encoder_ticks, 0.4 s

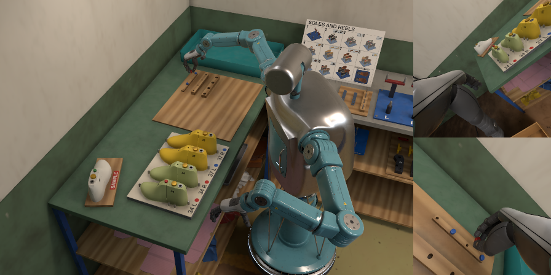R joints 74 100 -84 63 106 -37 -4, 356 -782 879, 0 0 -100, 81 -59 0, 5, tips 15 36 124, 24 56 125, 7 57 125. L joints 33 80 -3 122 89 -74 4, 449 350 997, 0 0 -100, -87 50 0, 96, tips 15 12 123, 21 -106 124, 4 -106 125. Torso joints 234. Base. Camera 718 1247 2246, -15 -72 -67, -97 23 -3
2885,3183,1096,2764,3258,1630,2003,5,15,36,124,24,56,125,7,57,125,2419,2953,2016,3431,3061,1202,2094,96,15,12,123,21,-106,124,4,-106,125,234,0,0,2048

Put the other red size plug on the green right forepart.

2969,3227,1228,2878,3118,1447,2065,0,16,43,122,23,52,124,6,52,123,2420,2951,2013,3430,3059,1203,2093,96,15,12,123,21,-106,124,4,-106,125,235,0,0,2048
